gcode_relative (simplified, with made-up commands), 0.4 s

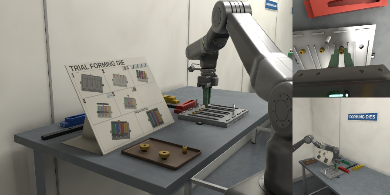R 660 -409 56, 0 0 -100, 25 -97 0, 12. Base. Camera -199 644 358, 76 -62 -21, -63 -77 0

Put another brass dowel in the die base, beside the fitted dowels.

G91 G1 X-0.7 Y0.1 Z-12.1 A0.0 B0.0 C0.0 S0.4
